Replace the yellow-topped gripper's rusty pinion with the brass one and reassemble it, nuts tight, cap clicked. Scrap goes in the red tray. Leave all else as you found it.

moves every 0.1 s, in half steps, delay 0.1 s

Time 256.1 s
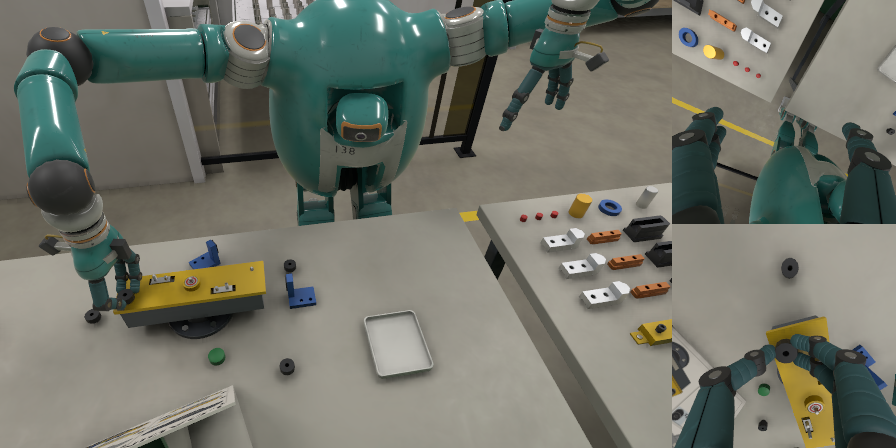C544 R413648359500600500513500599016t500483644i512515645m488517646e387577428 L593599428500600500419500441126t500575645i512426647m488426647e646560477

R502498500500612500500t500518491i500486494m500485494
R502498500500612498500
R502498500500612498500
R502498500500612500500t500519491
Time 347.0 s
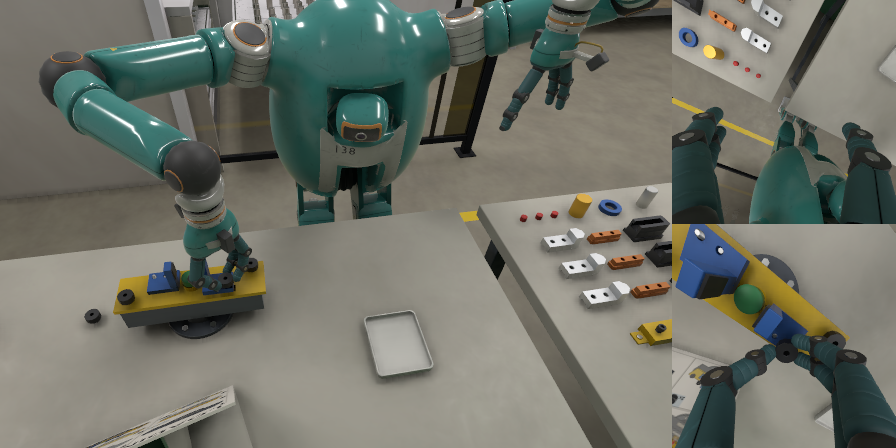C544 R455645366500600500571500571016t500484645i512516646m488518646e397581413 L593599428500600500419500441126t500575645i512426647m488426647e646560477

R500500500500566500500t500502499i500499499m500498499
R500500500500538500500t500499500i500501500m500501500
R500500500500516500500t500498500i500502500m500502500
R500500500500500500500t500497500i500503500m500503500
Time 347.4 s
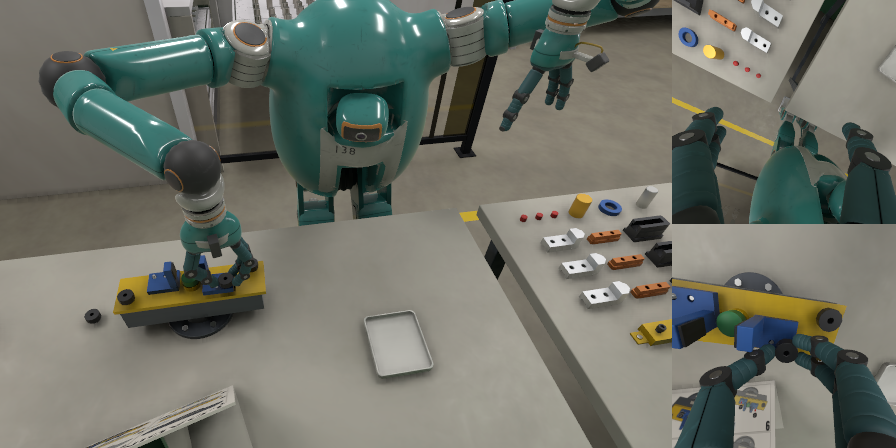C544 R455645366500600500593500536019t500482645i512518646m488519647e397581413 L593599428500600500419500441126t500575645i512426647m488426647e646560477

R500500498500476500500t500496500i500504500m500504500
R500500498500452500500t500494500i500507500m500505500
R500500498500422500500i500505500m500503500
R500500498500400500500i500503500e502498498
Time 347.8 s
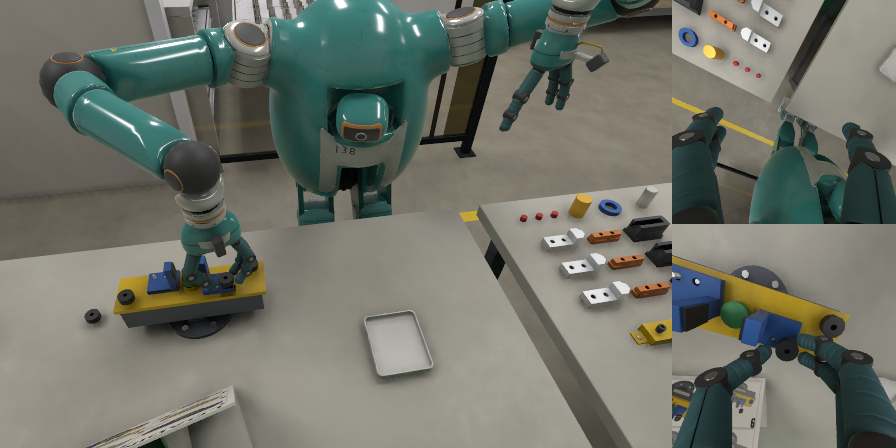C544 R455645366500600500582500557030t500477645i512523646m488524647e397581413 L593599428500600500419500441126t500575645i512426647m488426647e646560477

R502500500500390500500
R502500500500388500500t500499500
R502500500500394500500
R500500498500406500500t500504500i500496500m500496500
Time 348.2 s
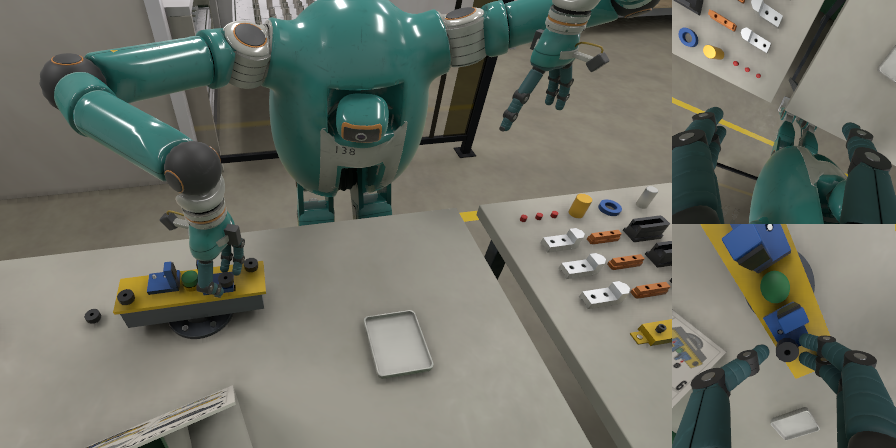C544 R455645365500600500515500599033t500475645i512525646m488524647e397582413 L593599428500600500419500441126t500575645i512426647m488426647e647560477

R500500500500430500500t500505500m500495500
R502500500500456500500t500505500i500496500m500495500
R502500500500480500500t500505500i500496500m500495500
R500500500500500500500i500496500m500499500
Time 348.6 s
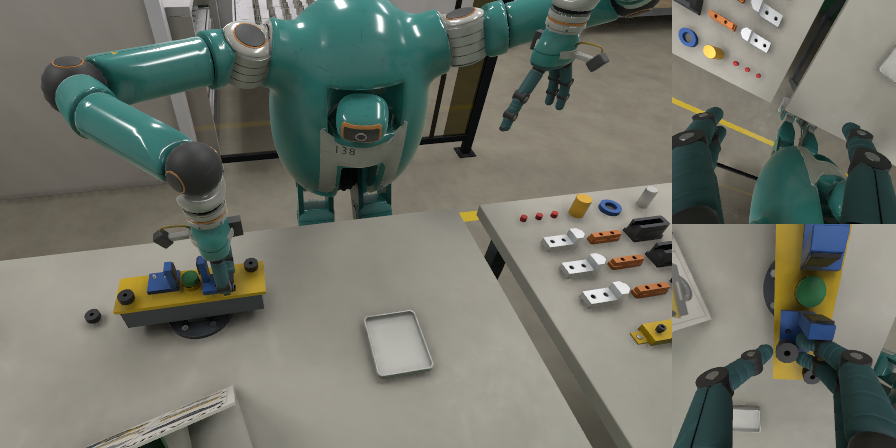C544 R455645365500600500470500595024t500480645i512521646m488520647e398583412 L593599428500600500419500441126t500575645i512426647m488426647e647560477

R498500500500528500500t500502499i500499500m500498499
R498500500500556500500t500509496i500494498m500492497e500492502
R498500500500584500500t500510495i500493497m500490496
R498500500500602500500t500509497
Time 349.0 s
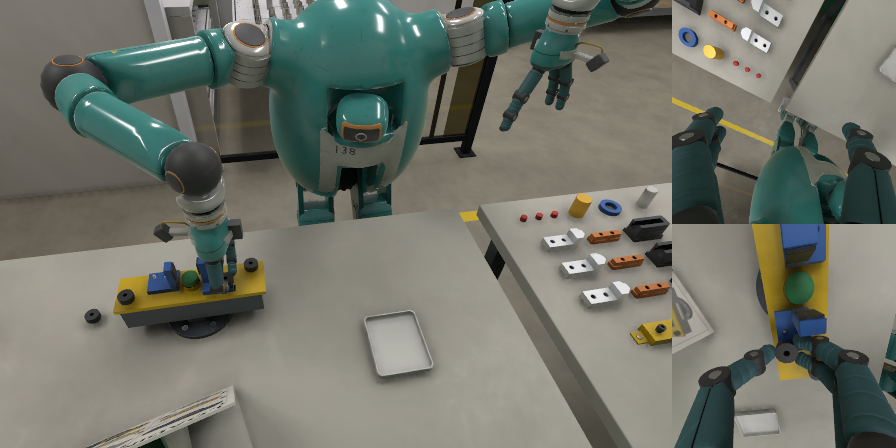C544 R455645365500600500498500600018t500483644i512517646m488519646e398582412 L593599428500600500419500441126t500575645i512426647m488426647e647560477

R498500502500610500500t500512495i500492497m500488496
R500498502500610502500t500516493i500489496m500485495
R500500500500604502500t500517492i500487495m500484494
R500500500500594500500t500514494i500490496m500487495
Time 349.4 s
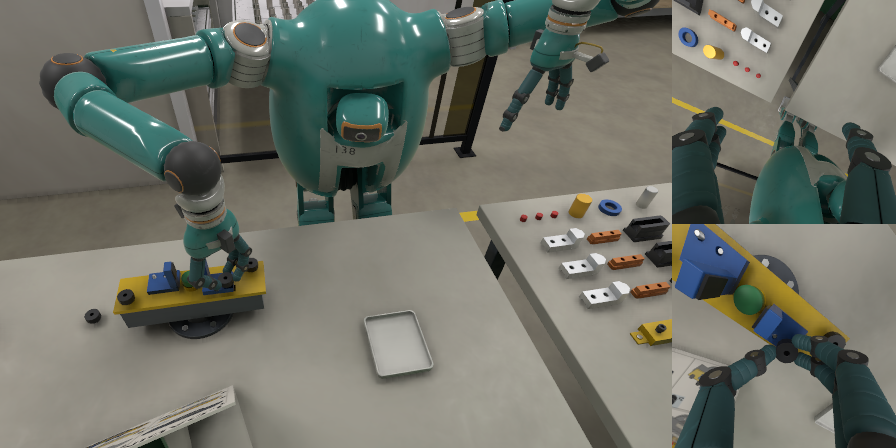C544 R455645366500600500570500571016t500484644i512516645m488518646e397582413 L593599428500600500419500441126t500575645i512426647m488426647e646560477

R500498500500568500500t500505498i500497499m500496499
R500498500500538500500t500499500i500501500m500501500e500492500
R500500500500516500500t500498500i500503500m500502500
R500500500500500500500t500497500i500504500m500503500
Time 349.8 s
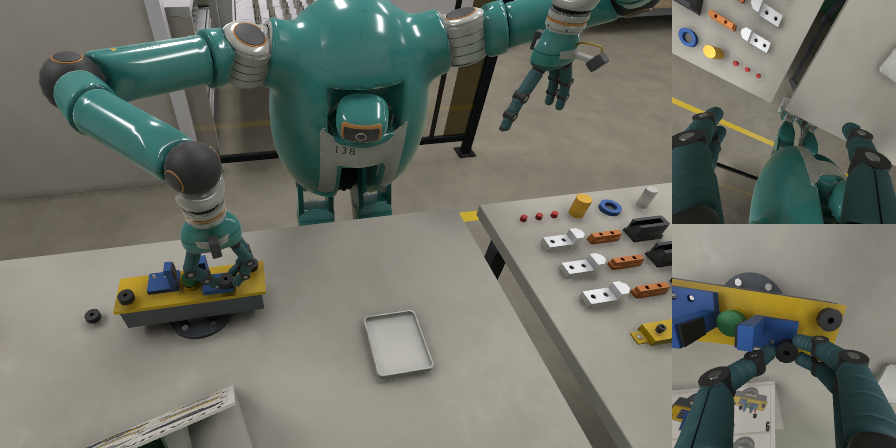C544 R455645366500600500593500536019t500483644i512518645m488520646e397581413 L593599428500600500419500441126t500575645i512426647m488426647e647560477

R500498500500476500500t500496500i500504500m500504500
R500500500500452500500m500503500
R500502498500422500500
R502500498500398500500t500497501i500502501
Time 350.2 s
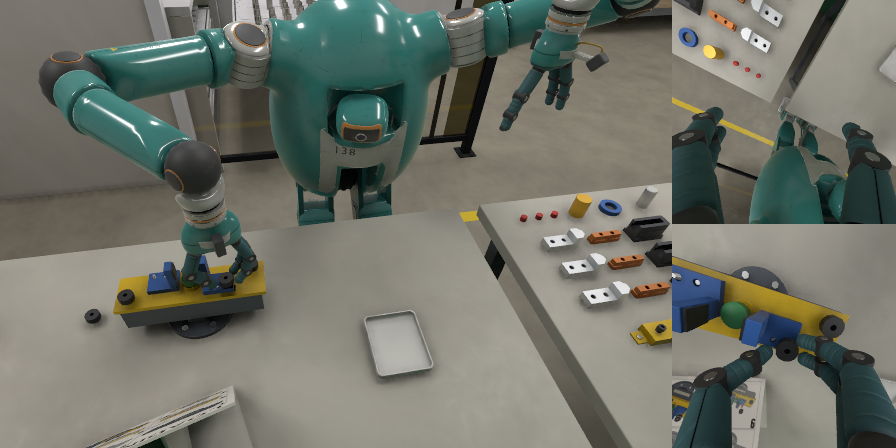C544 R455645366500600500582500557027t500479644i512522645m488523646e397581413 L593599428500600500419500441126t500575645i512426647m488426647e647561477

R502500498500390500500t500497501m500501500
R502500498500390500500t500497501i500502501e500500500
R500500500500394500500
R502500500500406500500t500504500i500497500m500496500
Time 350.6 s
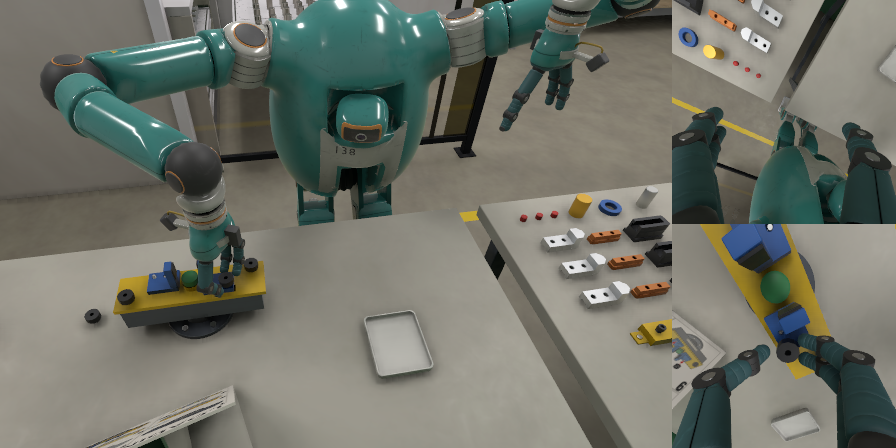C544 R455645365500600500515500599031t500476645i512523646m488524646e398582412 L593599428500600500419500441126t500575645i512426647m488426647e647561477

R502502500500430500500i500495500
R500500498500456500500t500505500m500496500
R500500500500480500500t500504500i500496500m500499500
R500500500500500500500t500502499i500499499m500498499
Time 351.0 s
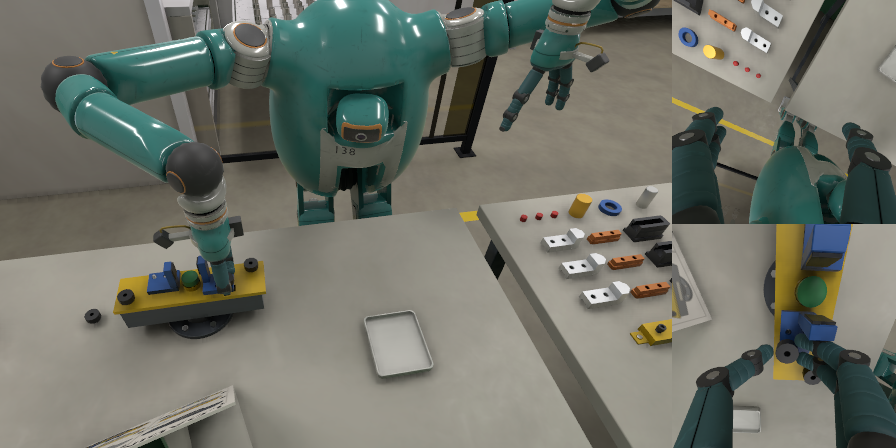C544 R455645365500600500470500595023t500480645i512519646m488521646e398582412 L593599428500600500419500441126t500575645i512426647m488426647e647561477

R498500500500528500500t500510496i500493497m500491497
R498500500500556500500t500518491i500486494m500484494
R498498500500584500500t500521490i500484494m500481493
R500498500500602500500t500521490i500484495m500480493e500490502
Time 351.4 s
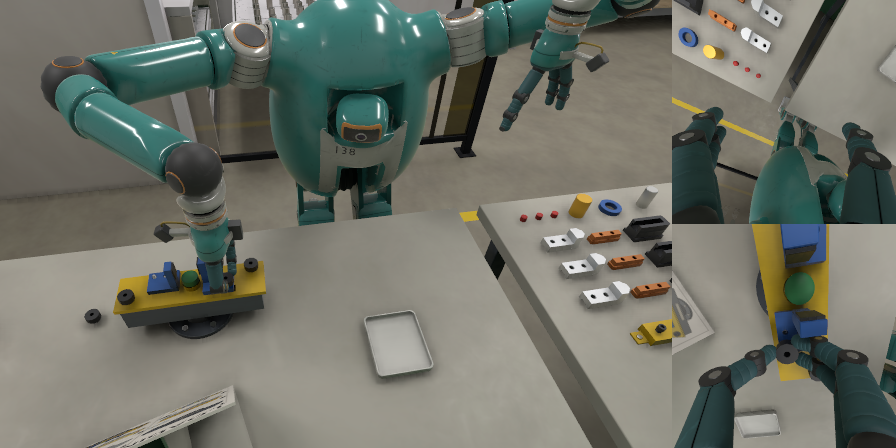C544 R455645365500600500498500600016t500484644i512515645m488519646e398583412 L593599428500600500419500441126t500575645i512426647m488426647e647561477

R500498502498610500500t500518492i500487496m500482494
R500498502498610500500t500516493i500489496m500484494
R500498500500604500500t500517493
R500498500500594500500t500512495i500492497m500489496
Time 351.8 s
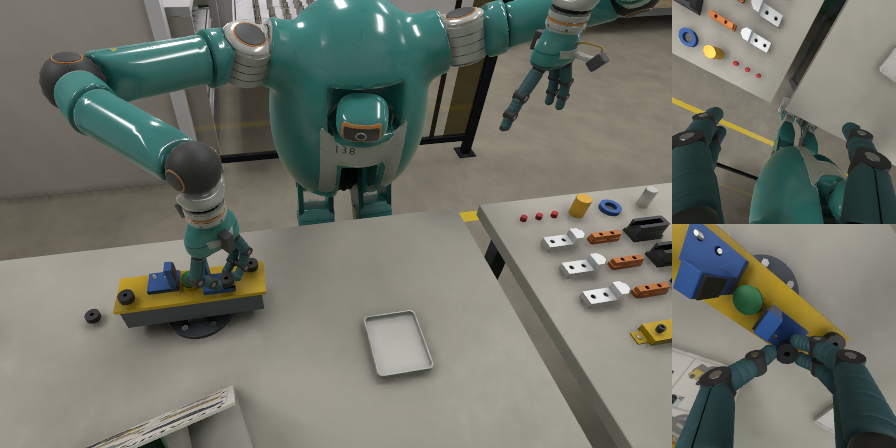C544 R455645366500600499570500571015t500484644i512515645m488519646e397581413 L593599428500600500419500441126t500575645i512426647m488426647e646560477

R500498500500566500500t500504498i500497499m500496499
R500500500500538500500t500499500i500501500m500501500
R500500498500516500500t500498500i500502500m500502500
R500500498500500500500t500498500i500503500m500503500
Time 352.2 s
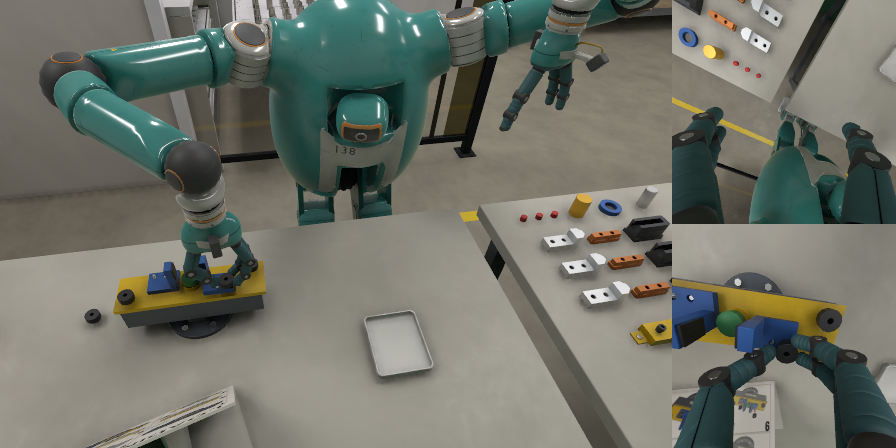C544 R455645366500600500593500536019t500482644i512516645m488520646e397581413 L593599428500600500419500441126t500575645i512426647m488426647e647560477

R500500500500478500500t500497500i500504500m500503500
R500500500500452500500i500504500m500503500
R500500498500422500500i500503500m500501500
R500500498500398500500i500501500e502498498
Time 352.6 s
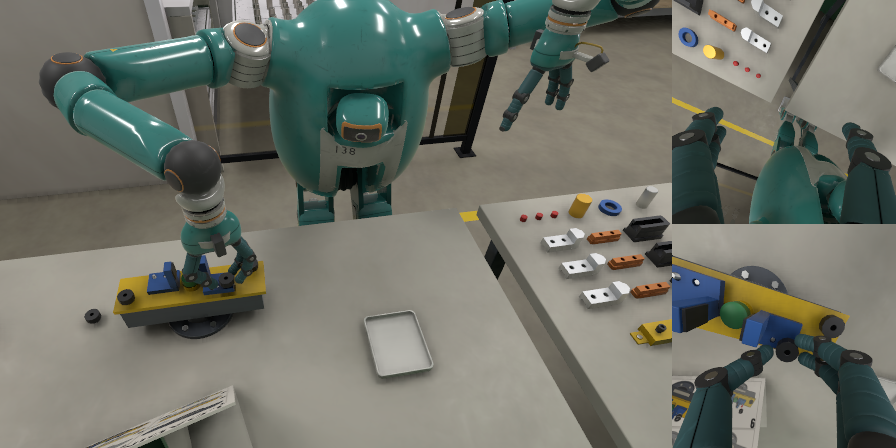C544 R455645366500600500582500557026t500480644i512520645m488524646e397581413 L593599428500600500419500441126t500575645i512426647m488426647e647560477

R500502498500390500500
R502500500500390500500
R502500500500394500500t500498500i500501500
R502500500500406500500t500502501i500498501m500496500
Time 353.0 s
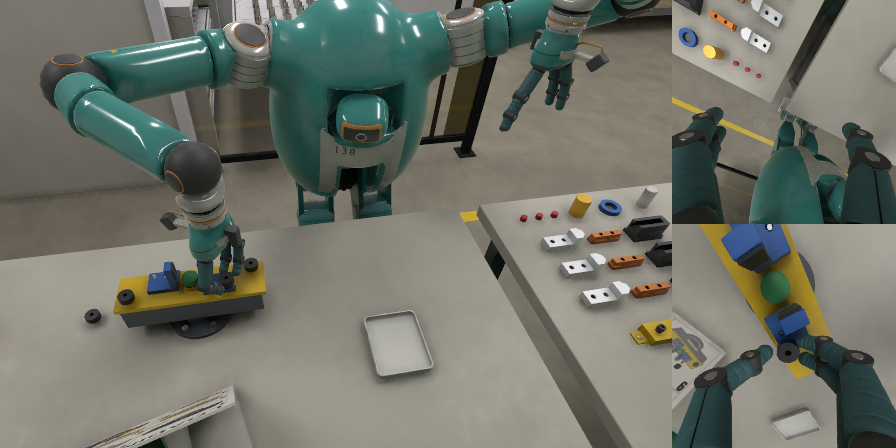C544 R455645365500600500515500599026t500479644i512521646m488524646e397582413 L593599428500600500419500441126t500575645i512426647m488426647e647561477

R500500500500432500500m500495500
R500500500500456500500t500503501i500497501
R500500500500478500500t500500501i500499500m500500501
Rt500506498i500496499m500496499
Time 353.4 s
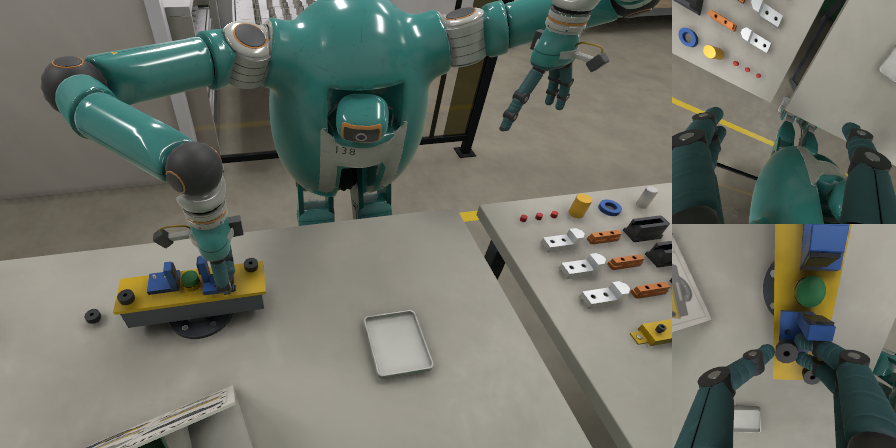C544 R455645365500600500470500595022t500481645i512519647m488520647e398583412 L593599428500600500419500441126t500575645i512426647m488426647e647561477

Rt500515494i500489496m500488496
Rt500522489i500483493m500482493
R500500500500504500500t500515493i500489496m500487495
R500500500500528500500t500511496i500492498m500488497e500492502
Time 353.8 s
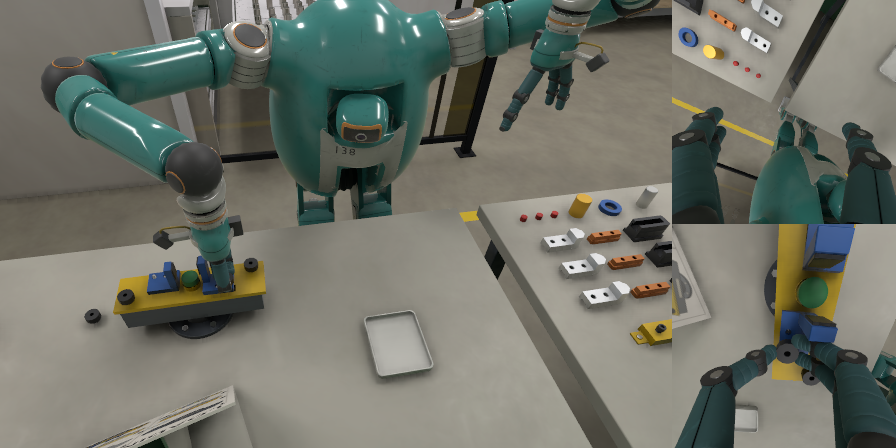C544 R455645365500600500470500595015t500485644i512516645m488519646e398583412 L593599428500600500419500441126t500575645i512426647m488426647e647561477

R500500500500556500500t500511496i500491498m500488496
R498500500500582500500i500491497
R498500500500602500500
R498500500500610500500
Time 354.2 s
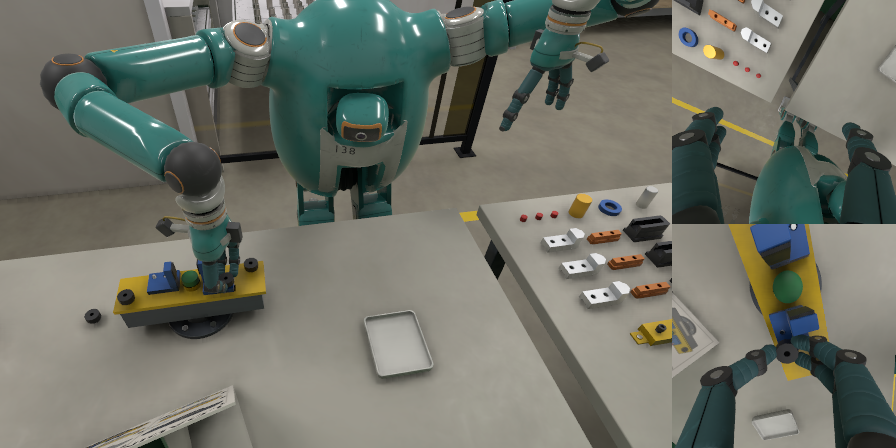C544 R455645366500600500516500599016t500484645i512516646m488519646e398582413 L593599428500600500419500441126t500575645i512426647m488426647e646560477

R500500500500612500500t500511496i500493498m500490497
R500500502500606502500t500512495m500489496
R500500502500594502500t500510496i500494498m500491497
R500500500500566500500t500503499i500498499m500497499e502490500
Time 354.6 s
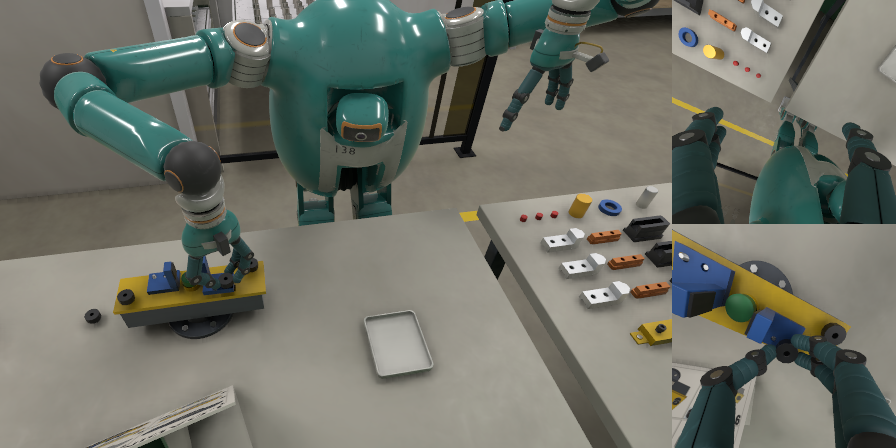C544 R455645366500600500582500557016t500484645i512516646m488518646e397582413 L593599428500600500419500441126t500575645i512426647m488426647e646560477

R500500500500538500500t500499500i500501500m500501500
R500500500500516500500t500498500i500502500m500502500
R500500500500500500500t500497500i500503500m500503500
R500500498500476500500t500496500i500504500m500504500
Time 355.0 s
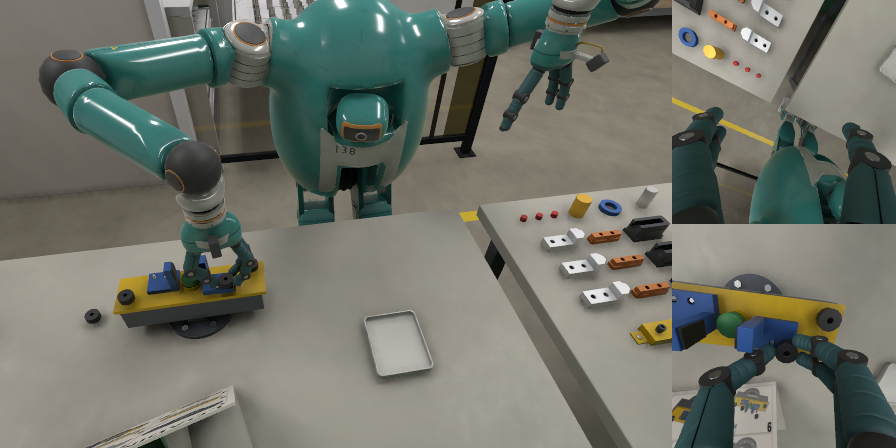C544 R455645366500600500594500535020t500482645i512517646m488521647e397580413 L593599428500600500419500441126t500575645i512426647m488426647e646560477

R502500498500452500500t500494500i500507500m500505500
R502500498500422500500t500495500i500507500m500502500
R500500498500400500500i500504501
R500500498500390500500t500498500i500501501
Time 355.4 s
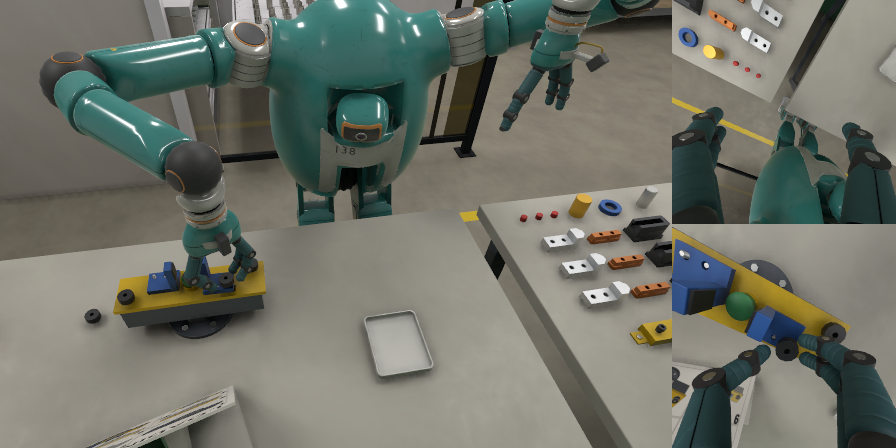C544 R455645366500600500569500572031t500476645i512524646m488525647e398581413 L593599428500600500419500441126t500575645i512426647m488426647e646560477

R502500498500388498500
R502500500500394500500
R502500500500406500500t500503500i500496500m500496500
R500500500500432500500t500504500i500495500m500495500e500496500
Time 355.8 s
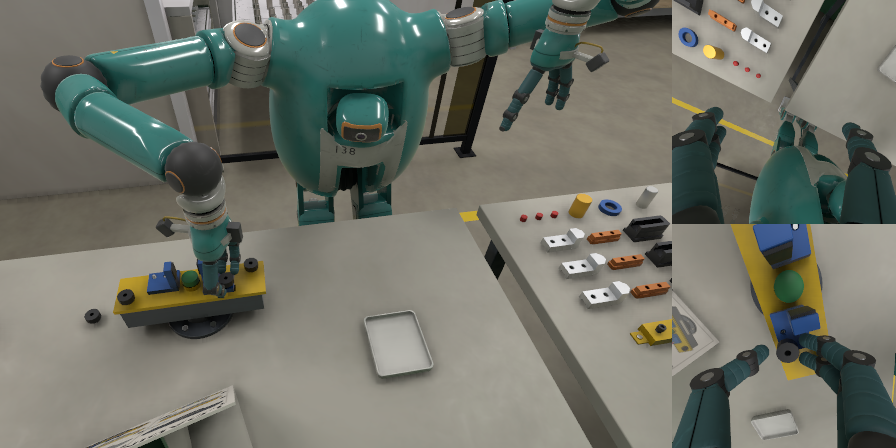C544 R455645365500600500497500600033t500475645i512524647m488524647e398582412 L593599428500600500419500441126t500575645i512426647m488426647e646560477

R500500500500458500500t500504500i500495500m500495500
R500500500500480500500t500504500i500495500m500495500
R500500500500498500500t500504501i500496500m500501500
R500500500500528500500t500501499i500498499m500498499
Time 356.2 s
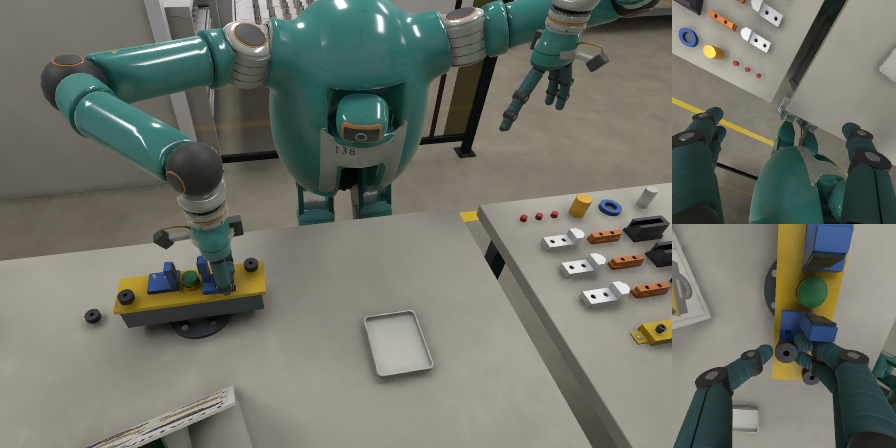C544 R455645365500600500470500595022t500480645i512518647m488519647e398582412 L593599428500600500419500441126t500575645i512426647m488426647e647560477

R498500500500556500500t500509496i500492497m500492497
R498500500500582500500t500512494i500490496m500488496
R498500500500602500500
R498500500500610500500t500516494i500488496m500485495
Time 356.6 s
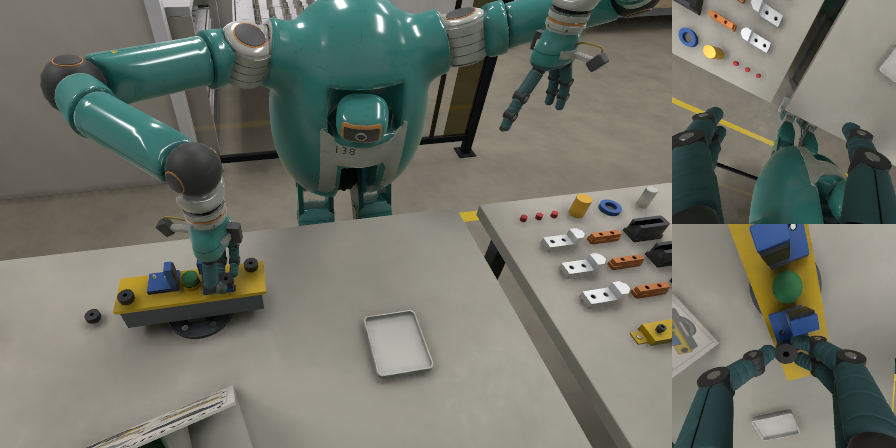C544 R455645366500600500517500599017t500483644i512515646m488518646e398582413 L593599428500600500419500441126t500575645i512426647m488426647e647560477

R500500500500610500500t500516493i500487495m500484494
R500498500500604502500t500519492i500485494m500482493e500490502
R500498500500594502500t500515493i500488495m500486495
R500500500500566500500t500505498i500496499m500495499
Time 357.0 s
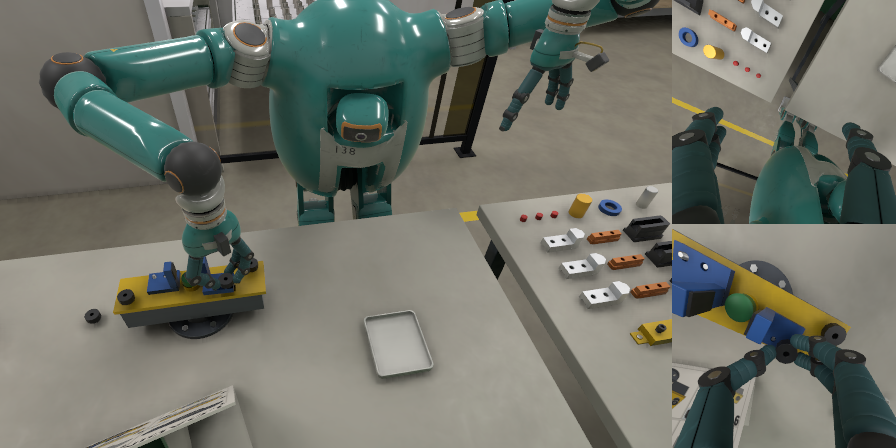C544 R455645366500600500582500558016t500483644i512515645m488518646e397581413 L593599428500600500419500441126t500575645i512426647m488426647e647560477

R500500500500538500500t500499500i500501500m500501500
R500500500500516500500t500498500i500502500m500502500
R500500500500500500500t500497500i500503500m500503500
R500500500500476500500t500496500i500504500m500503500
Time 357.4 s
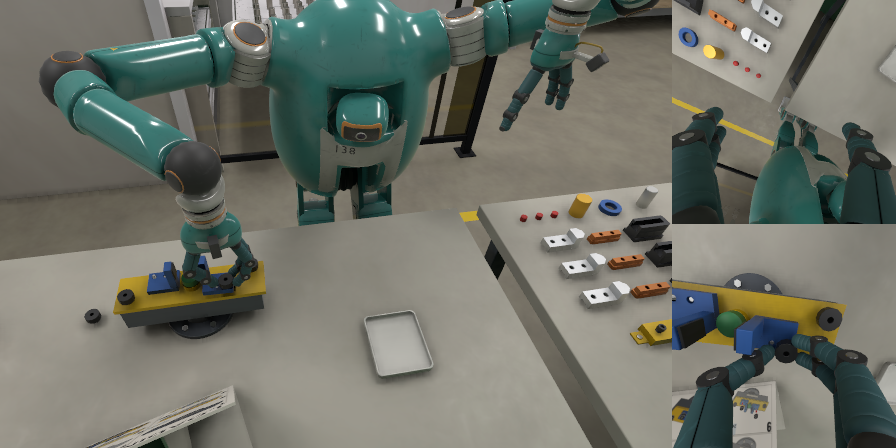C544 R455645366500600500593500536020t500481644i512517646m488520646e397581413 L593599428500600500419500441126t500575645i512426647m488426647e646560477

R500500500500452500500t500497500m500503500
R500500498500422500500t500499500i500503500
R502500498500400500500i500501500
R502500498500390500500
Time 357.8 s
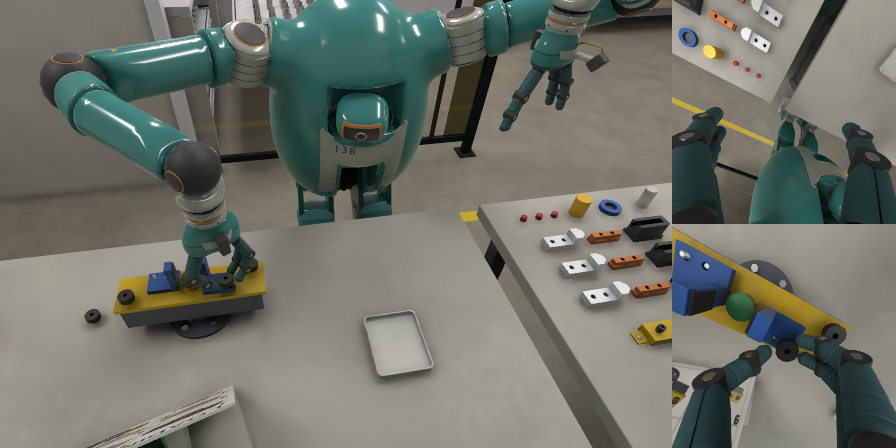C544 R455645366500600500569500572027t500478644i512521646m488523646e397581413 L593599428500600500419500441126t500575645i512426647m488426647e646560477

R500500498500390500500t500499500i500502500e500498500
R500500500500396498500t500498501
R502500500500406498500t500501501i500497500m500496500
R502500500500430500500t500502501m500495500
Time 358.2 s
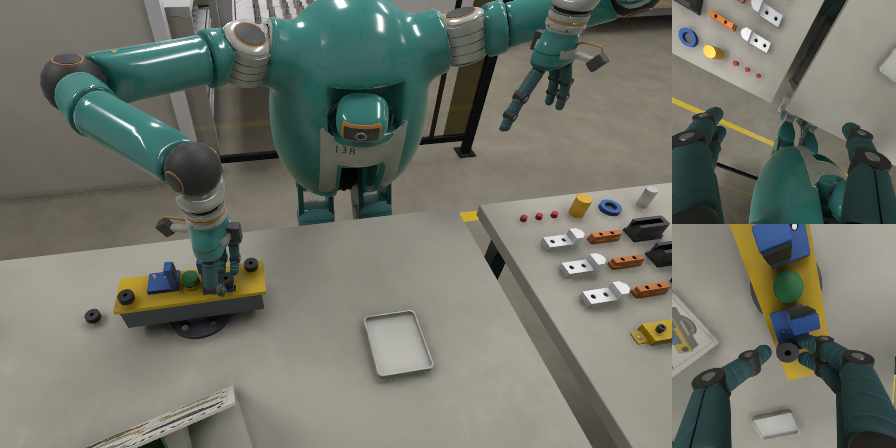C544 R455645365500600500498500600029t500477645i512522646m488523646e398582413 L593599428500600500419500441126t500575645i512426647m488426647e646560477

R500500500500456500500t500503500
R500500500500480500500t500504500i500496500m500501500
R500500500500500500500t500503499i500499500m500498499
R500500500500528500500t500511496i500493498m500491497
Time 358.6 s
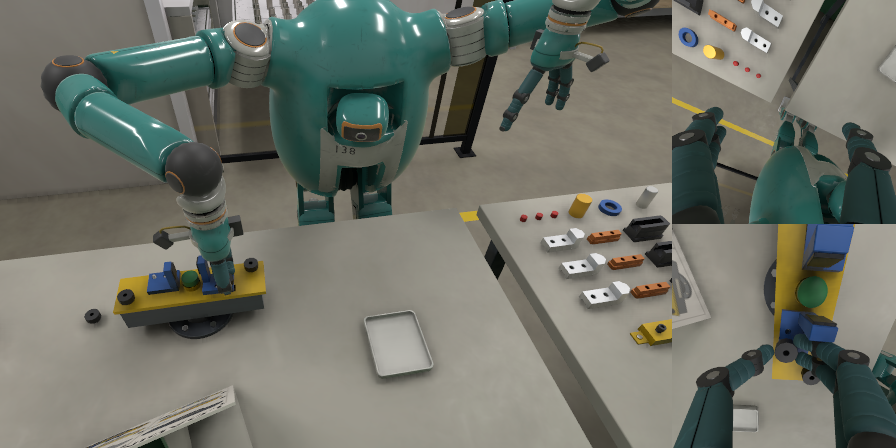C544 R455645365500600500470500595021t500481645i512518646m488520647e398582412 L593599428500600500419500441126t500575645i512426647m488426647e646560477

R498500500500556500500t500518492i500487495m500484495
R498500500500582500500t500514494i500489496m500487496
R498500500500602502500t500515493i500488495m500486495
R500498500500610502500i500489496e500490500
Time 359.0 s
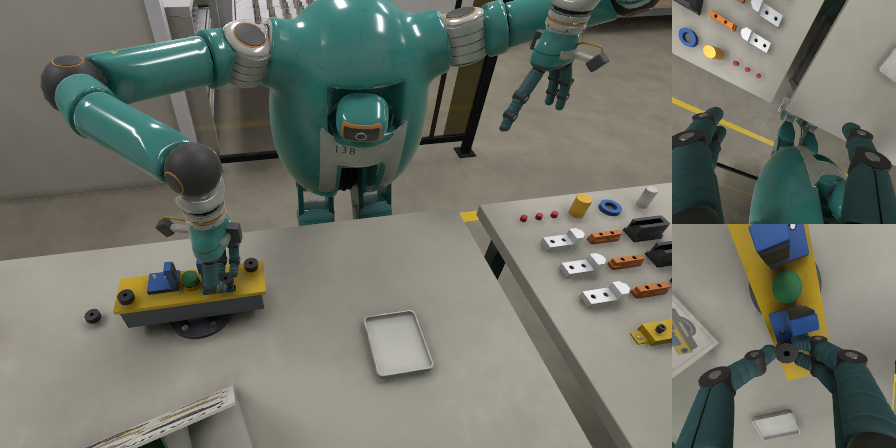C544 R455646366500600500517500599016t500484644i512516645m488518646e397582413 L593599428500600500419500441126t500575645i512426647m488426647e646560477

R500498500500610500500t500517492i500486495m500483494
R500498502500604500500t500520491i500484494m500481493
R500498500500592500500t500516493i500487496m500485495
R500500500500566500500t500506498i500496499m500495499
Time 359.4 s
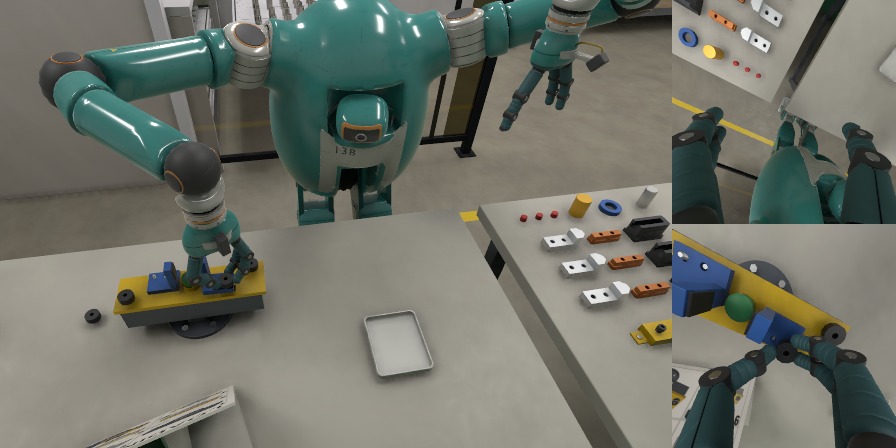C544 R455645366500600500582500558015t500484644i512515645m488517646e397581413 L593599428500600500419500441126t500575645i512426647m488426647e647561477

R500500500500540500500t500499500i500501500m500501500
Rt500498500i500503500m500503500
R500500500500500500500t500497500i500504500m500504500
R500500500500476500500t500497500i500504500m500504500
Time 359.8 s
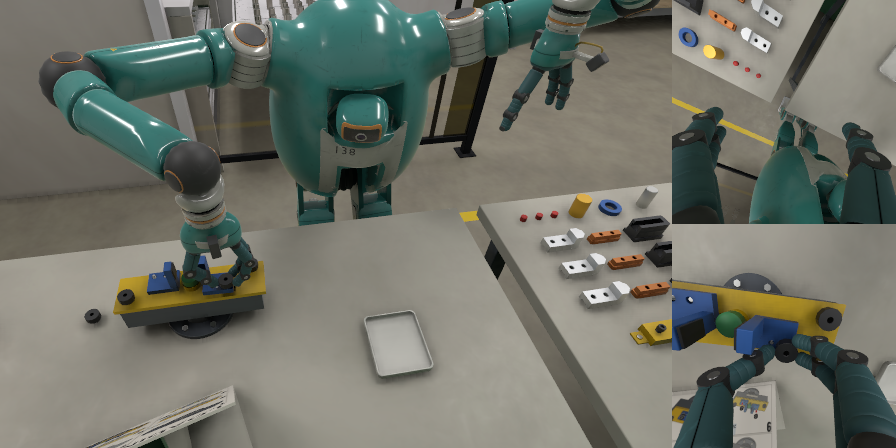C544 R455645366500600500593500536020t500481644i512517646m488520646e397581413 L593599428500600500419500441126t500575645i512426647m488426647e647561477

R500500500500452500500
R500500498500422500500i500502500m500501500
R502500498500400500500t500499500i500502500
R502502498500390500500t500497500i500502500m500501500e502498498
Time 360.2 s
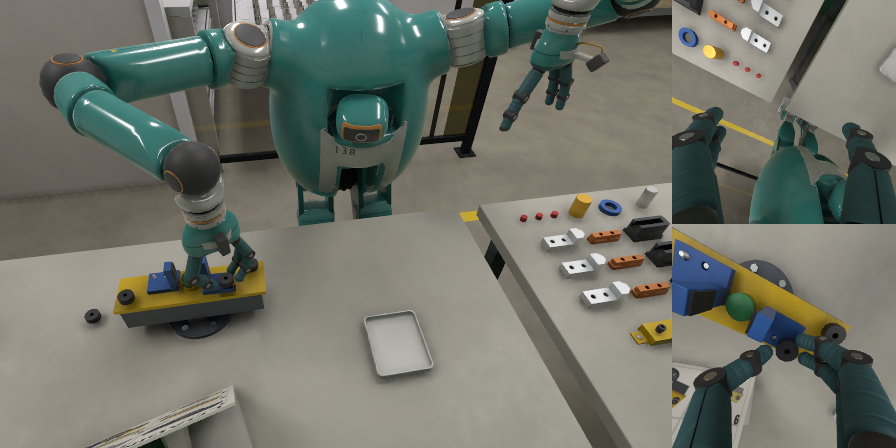C544 R455645366500600500569500572026t500479644i512521646m488523646e397582413 L593599428500600500419500441126t500575645i512426647m488426647e647561477

R502502498498388500500t500497501i500502501
R500500498498394500500t500497501i500502501
R500500500500406500500t500502501i500497501m500496500
R502500500500432500500t500504500i500495500m500495500
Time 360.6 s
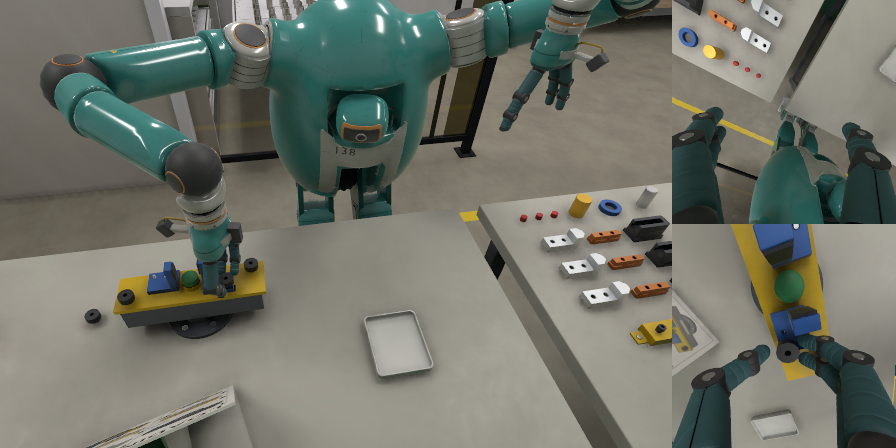C544 R455645365500600500497500600031t500476645i512523647m488524647e397582413 L593599428500600500419500441126t500575645i512426647m488426647e647561477

R502500500500458500500t500505500i500495500m500495500
R500500500500478500500t500505500i500495500m500495500
Rt500505498i500495498m500496498
Rt500514494i500489496m500489496
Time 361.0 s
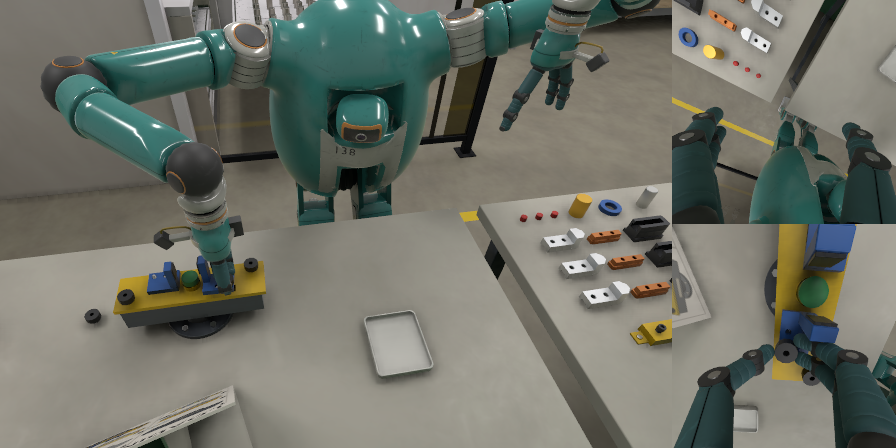C544 R455645365500600500469500595020t500481645i512518647m488519647e398582412 L593599428500600500419500441126t500575645i512426647m488426647e647561477

Rt500514494i500489496m500489496
Rt500515493i500488495m500488495
R500498500t500512495i500490496m500489496
R500496500t500514495i500488496m500487496
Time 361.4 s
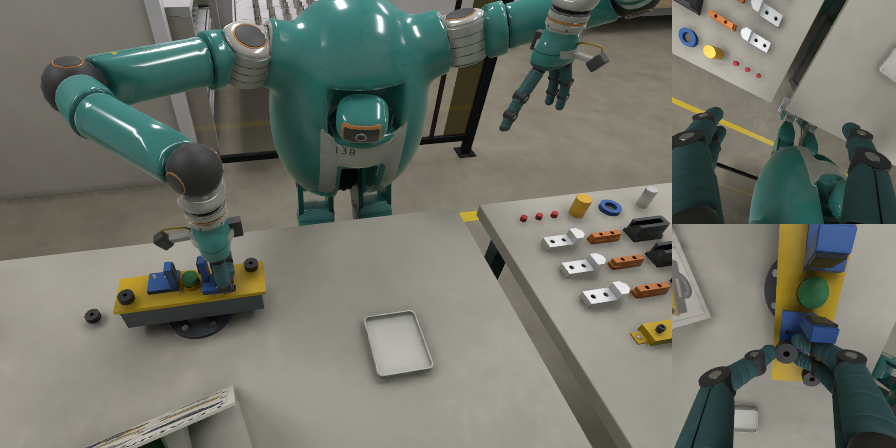C544 R455646365500600500469500595016t500484644i512516646m488518646e398583412 L593599428500600500419500441126t500575645i512426647m488426647e647561477

Rt500515494m500486496
Ri500488496
hold
Rt500512495i500490496m500488496
Rt500511496i500491497m500489496
R500498500500514500500t500510496i500492497m500490496
R498498500500540500500t500509497m500491497
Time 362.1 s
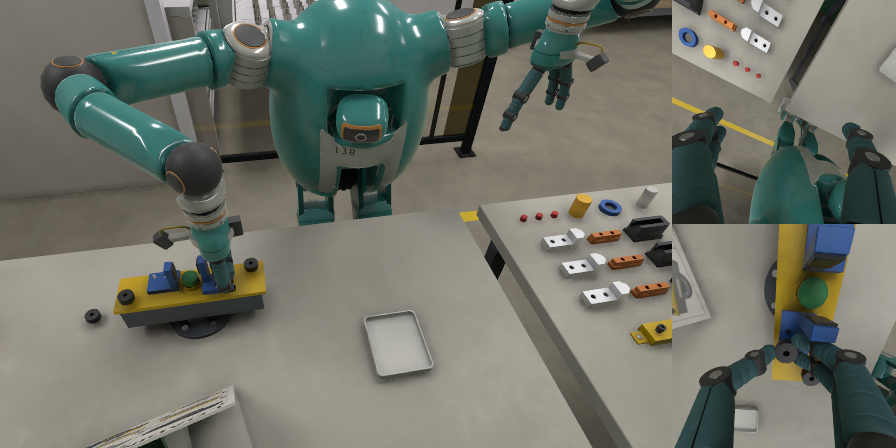C544 R455645365500600500469500595016t500484644i512516646m488517646e398582412 L593599428500600500419500441126t500575645i512426647m488426647e647561477

R498498500500570500500i500493498
R498498500500596500500e500492502
R498498500500608500500t500509497m500492497
R498498500500612500500
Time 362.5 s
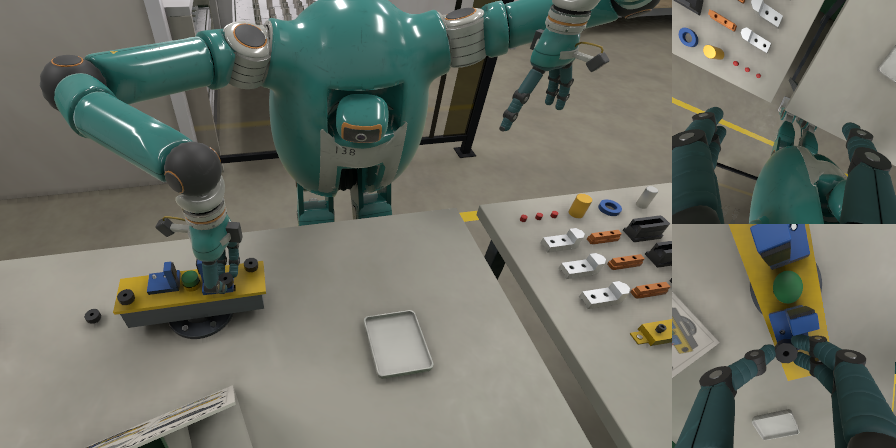C544 R455645365500600500517500599017t500483645i512516646m488518646e397582413 L593599428500600500419500441126t500575645i512426647m488426647e647561477

R500500502500610500500t500507497i500494498m500493497
R500498502500602500500t500508497m500492497
R500498500500582500500t500504499i500497499m500496499
R500498500500552500500t500501500i500499500m500500501
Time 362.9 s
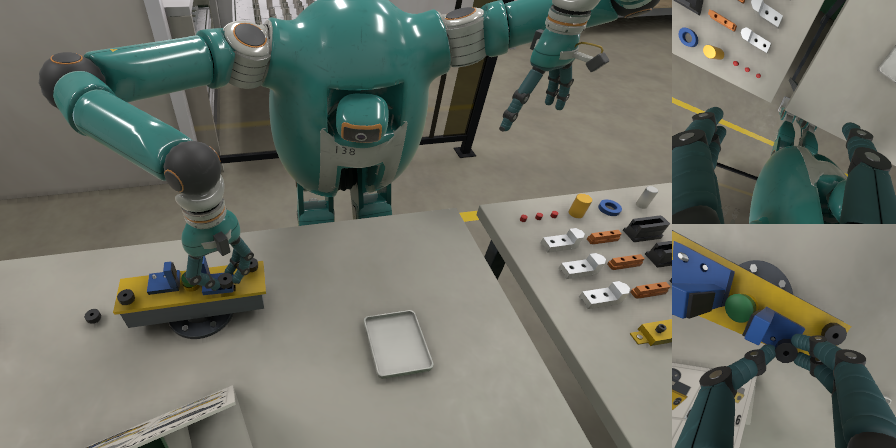C544 R455645366500600499582500557017t500483645i512516646m488518646e397581413 L593599428500600500419500441126t500575645i512426647m488426647e647561477

R500498500500526500500t500499500i500501500m500502500
Rt500498500i500503500m500503500
R500500500502488500500t500496499i500504499m500503499
R500500500502464500500t500494500i500507500m500505500
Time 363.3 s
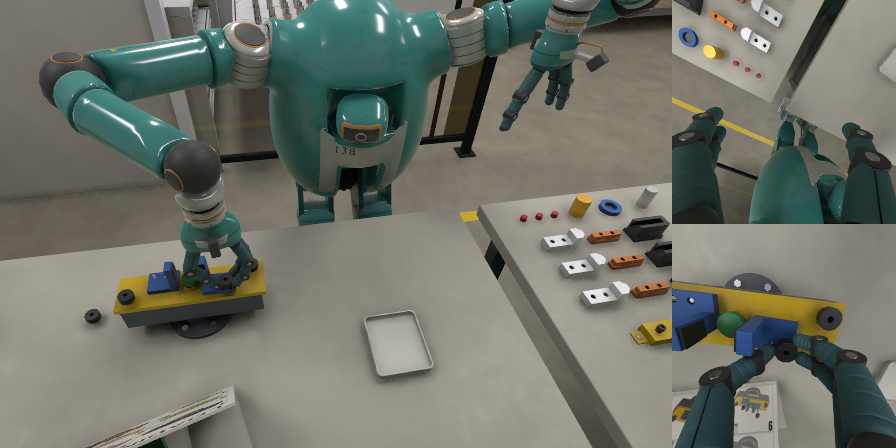C544 R455645366500600499594500534021t500481645i512518647m488520647e397581413 L593599428500600500419500441126t500575645i512426647m488426647e647560477

R500502500500436500500i500506500m500503500e502496500
R500502498500410500500i500504500m500502500
R502500498500392500500t500498500i500501500
R502502500500386500500
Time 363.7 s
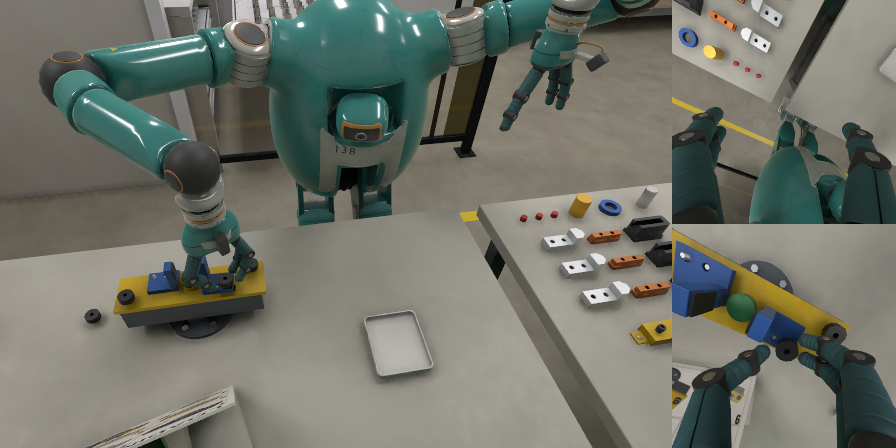C544 R455645366500600500570500572031t500476645i512525647m488524647e397581413 L593599428500600500419500441126t500575645i512426647m488426647e646560477

R502498498500390500500
R500500500500400500500
R500500500500418500500t500504500i500495500m500495500e500496500
R500500500500444500500
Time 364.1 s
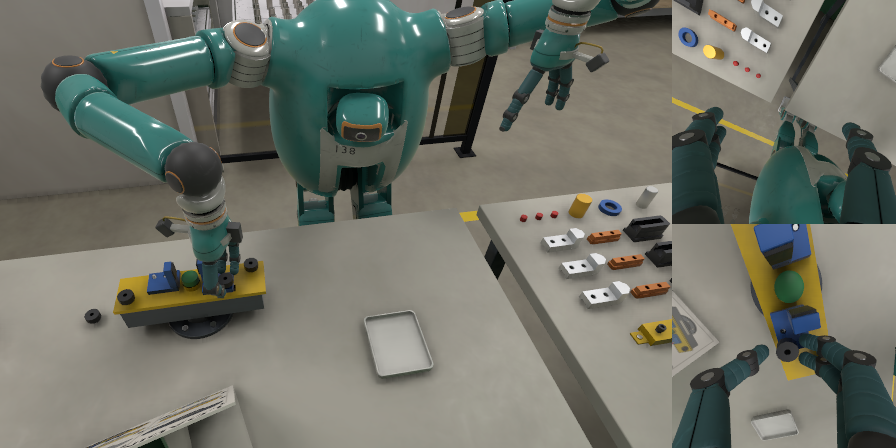C544 R455645365500600500497500600033t500475645i512525647m488524647e398582412 L593599428500600500419500441126t500575645i512426647m488426647e646560477

R502498500500470500500t500504500i500495500m500495500
Rt500504500i500495500m500495500
R500500500500512500500t500502500i500499500m500499500
R498500500500540500500t500506498i500496498m500495498
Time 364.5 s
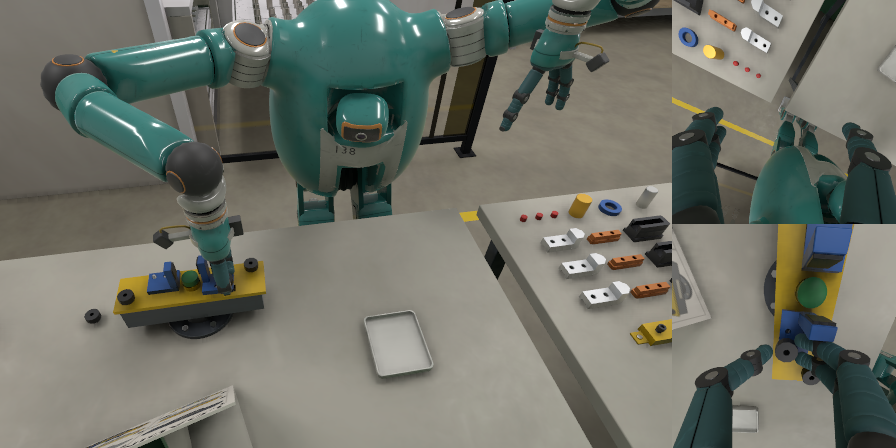C544 R455645365500600500470500595023t500479645i512519647m488519647e398582412 L593599428500600500419500441126t500575645i512426647m488426647e646560477

R498500500500570500500t500514494i500489496m500488495
R498500500498596500500t500516493i500488495m500486494
R500500500498608500500t500515493i500489496m500485495
R500498500500612500500i500489496m500485495
